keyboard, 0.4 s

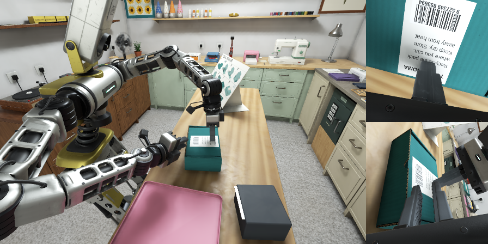R -8 405 540, 58 27 77, 36 -93 6, 16. L 110 433 605, 6 99 -11, 10 10 99, 0. Base. Camera 514, -1 51 86, 100 2 0

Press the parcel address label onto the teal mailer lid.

R> a3 r16 s15 k4 q1 L> a14 r6 w2
